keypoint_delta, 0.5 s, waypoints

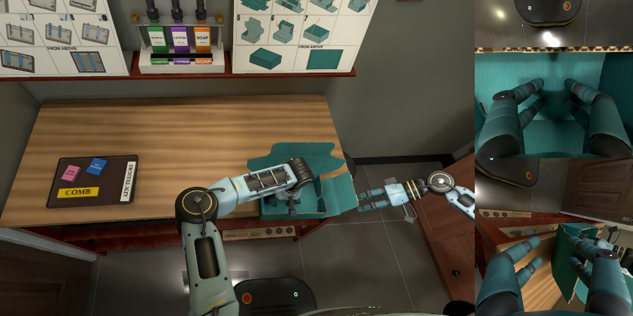R 453 778 260, -76 65 -8, -62 -75 -22, 39, tips 19 -28 131, 19 27 131, -19 30 131, -19 -28 131. L 206 840 291, 0 100 0, -100 0 -2, 29, tips 19 23 131, 19 -22 131, -19 -23 131, -19 23 131. Base. Camera 1637, 5 88 47, 100 -6 0

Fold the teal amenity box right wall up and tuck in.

R407444524569538502523546522t500494500i500507500m500510500r500493500 L500508499494500502505501502t500501500i500495501m500496501r500498501 B500500500
